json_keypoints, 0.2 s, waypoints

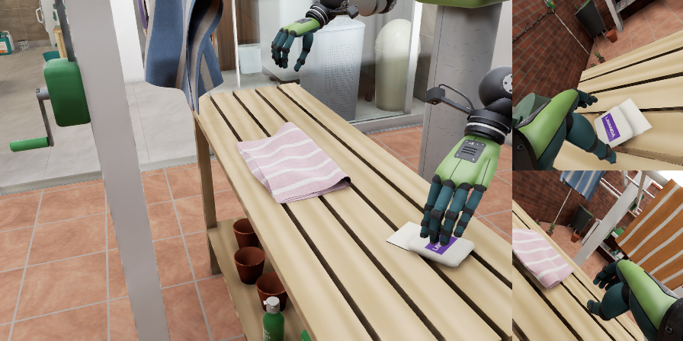R 352 -278 884, 36 1 -93, 93 0 36, 32, tips 15 23 124, 21 70 125, 4 70 125, -12 70 121, -27 72 109. L 542 348 782, 4 0 -100, -98 -17 -4, 96, tips 15 13 123, 21 -104 125, 4 -106 125, -12 -107 121, -28 -104 102. Camera 1156 713 1217, -50 -74 -45, -81 58 -5
{"right": {"points": [308.0, -279.1, 995.6, 327.5, -277.7, 874.4, 375.8, -277.6, 893.3], "thumb": [15.2, 23.2, 124.2], "index": [20.8, 69.9, 125.4], "middle": [3.8, 70.1, 125.3], "ring": [-12.3, 70.4, 121.4], "little": [-27.1, 72.2, 109.0]}, "left": {"points": [537.6, 348.4, 902.0, 484.8, 338.0, 780.0, 599.1, 357.9, 784.1], "thumb": [14.9, 12.6, 122.9], "index": [20.9, -104.1, 124.8], "middle": [3.7, -106.5, 125.3], "ring": [-12.2, -106.7, 121.4], "little": [-28.1, -104.1, 102.4]}}

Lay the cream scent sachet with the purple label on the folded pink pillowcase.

{"right": {"points": [308.1, -279.0, 995.2, 327.0, -277.7, 873.8, 376.0, -277.7, 892.8], "thumb": [15.3, 22.4, 124.1], "index": [20.7, 70.4, 125.6], "middle": [3.7, 70.2, 125.2], "ring": [-12.3, 70.5, 121.4], "little": [-27.0, 72.2, 108.9]}, "left": {"points": [538.5, 345.1, 874.7, 485.5, 335.3, 752.8, 599.8, 354.5, 756.7], "thumb": [15.1, 13.3, 122.6], "index": [21.0, -106.1, 124.4], "middle": [4.3, -105.8, 125.3], "little": [-28.2, -104.4, 102.1]}}
